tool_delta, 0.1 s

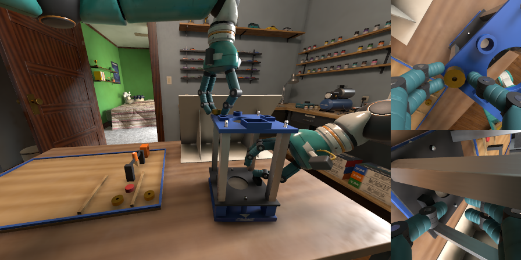R 152 189 293, -75 58 31, -54 -81 22, 21, tips 0 -20 145, 12 19 146, -12 19 146. L 58 48 341, 0 100 0, 64 0 -77, 28, tips 0 23 145, 12 -22 147, -12 -22 146. Base. Head 19 17. Camera 286, 0 30 96, 100 0 0

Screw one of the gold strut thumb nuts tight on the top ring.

R500498501500500500506t500494502i500500500m500500500 L501500500500500440500t500500500i500500500m500500500 B500500500
